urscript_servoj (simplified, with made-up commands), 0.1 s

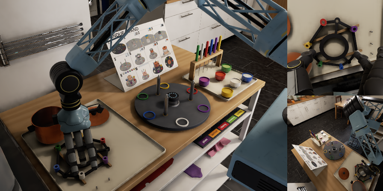R joints 8 65 52 99 -63 51 -81, 660 321 68, -3 2 -100, -89 46 3, 122, tips 0 -74 176, 30 124 157, 0 71 178, -30 123 159. Torso joints 644. Camera 71 637 727, 55 -61 -57, -74 -67 0
servoj([0.1430, 1.1289, 0.9105, 1.7302, -1.0914, 0.8966, -1.4136])
rq_move(51)
set_thumb([0.000, -0.074, 0.176])
set_index([0.030, 0.124, 0.157])
set_middle([0.000, 0.071, 0.178])
set_ring([-0.030, 0.123, 0.159])
set_torso([0.644])

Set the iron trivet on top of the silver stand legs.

servoj([0.1422, 1.1326, 0.9068, 1.7280, -1.0939, 0.8935, -1.4136])
set_middle([0.000, 0.072, 0.178])
set_ring([-0.030, 0.125, 0.156])
